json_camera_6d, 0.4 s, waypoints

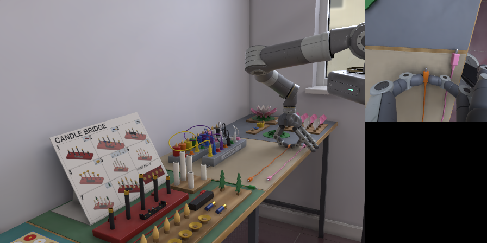R 524 127 1822, 6 98 21, 83 7 -55, 8, tips 0 -18 157, 30 120 161, 0 13 159, -30 121 160. Base. Camera 570, -4 -97 -23
{"arm": {"position": [0.524, 0.127, 1.822], "rotation": [0.554, -0.212, 0.805, 0.830, 0.067, -0.553], "gripper": 0.008, "thumb": [0.000, -0.018, 0.157], "index": [0.030, 0.120, 0.161], "middle": [0.000, 0.013, 0.159], "ring": [-0.030, 0.121, 0.160]}, "base": [0.000, 0.000, 0.000]}

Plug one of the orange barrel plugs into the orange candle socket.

{"arm": {"position": [0.520, 0.089, 1.814], "rotation": [0.554, -0.212, 0.805, 0.830, 0.066, -0.554], "gripper": 0.000, "thumb": [0.000, -0.014, 0.156], "index": [0.030, 0.109, 0.170], "middle": [0.000, 0.007, 0.156], "ring": [-0.030, 0.108, 0.169]}, "base": [0.000, 0.000, 0.000]}
